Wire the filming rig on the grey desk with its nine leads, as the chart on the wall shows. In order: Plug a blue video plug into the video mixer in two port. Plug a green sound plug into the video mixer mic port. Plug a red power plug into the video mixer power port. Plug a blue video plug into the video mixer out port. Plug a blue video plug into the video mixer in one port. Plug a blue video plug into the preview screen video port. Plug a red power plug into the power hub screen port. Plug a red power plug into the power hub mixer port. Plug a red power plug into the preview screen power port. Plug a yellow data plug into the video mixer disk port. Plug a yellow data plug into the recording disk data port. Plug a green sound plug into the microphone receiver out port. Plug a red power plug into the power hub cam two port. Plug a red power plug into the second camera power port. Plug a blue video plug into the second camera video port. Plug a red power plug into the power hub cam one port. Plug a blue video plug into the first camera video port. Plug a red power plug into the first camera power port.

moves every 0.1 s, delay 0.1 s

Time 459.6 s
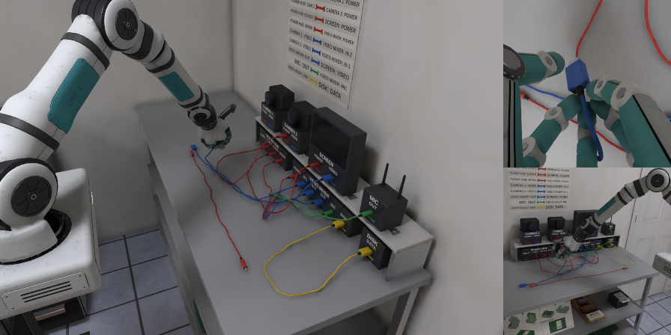C532 R474659540521579557478561424029t500456647i512497648m506509648r493509648l488497648e430537438

R519489463502516495500
R519490467504516495500
R520491472505516494500
R521492476505516493500
R522493481506515493500
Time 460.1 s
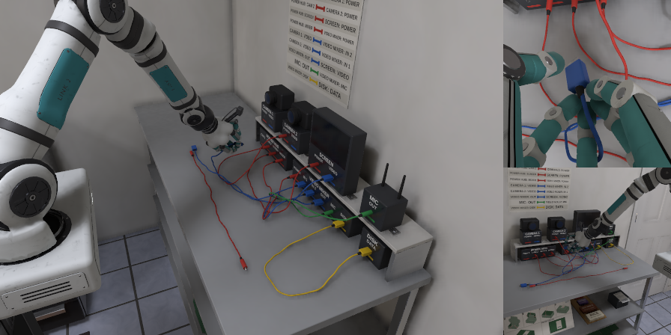C532 R486652522544573552462568437029t500456647i512497648m506509648r493509648l488497648e429529431

R522495485506514493500
R522497490507514492500
R521498494509513492500
R521500498510512492500
R522502501510511491500
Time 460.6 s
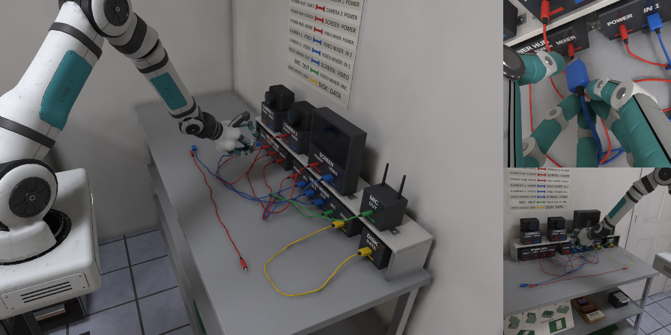C532 R500650516566559546457580459029t500456647i512497648m506509648r493509648l488497648e430531433

R522505505511511491500
R524507509511510491500
R529512515509507493500
R533516518506504495500
R527510514503502498500
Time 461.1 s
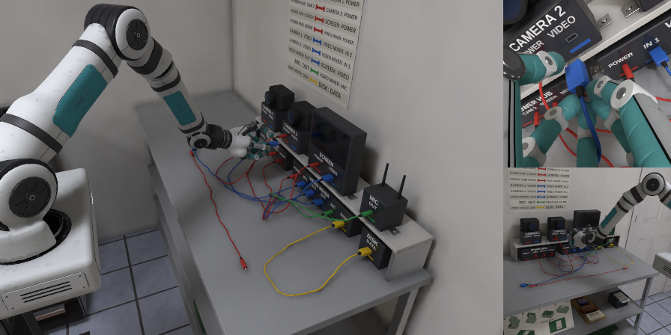C532 R514653521582540542464592483029t500456647i512496648m506509648r493509648l488497648e436546442

R517502507
R508497502
hold
hold
hold
